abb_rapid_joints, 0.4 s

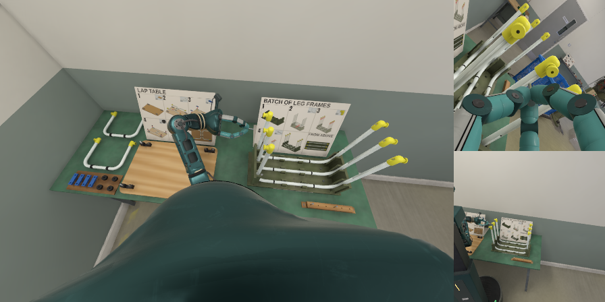R joints -13 22 106 -76 -97 129, 433 -149 325, -38 -92 -6, -87 34 35, 0, tips 0 -6 152, 7 4 152, -7 4 152. Torso joints 601. Base. Camera 95 -13 779, 48 -10 -87, -20 -98 0
MoveAbsJ [-13.1,21.8,105.7,-75.6,-96.9,128.9], vmax, fine, tool0;
g_MoveTo 0.0;
Set_thumb [0.0,-6.0,151.9];
Set_index [7.3,4.2,152.3];
Set_middle [-6.8,3.9,152.1];
Set_torso [601.5];
Set_base [0.0,0.0,0.0];

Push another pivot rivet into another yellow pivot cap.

MoveAbsJ [-9.6,28.2,97.1,-75.0,-91.6,128.5], vmax, fine, tool0;
g_MoveTo 1.0;
Set_thumb [0.0,5.5,145.6];
Set_index [-9.7,-3.8,141.3];
Set_middle [10.2,-4.1,141.1];
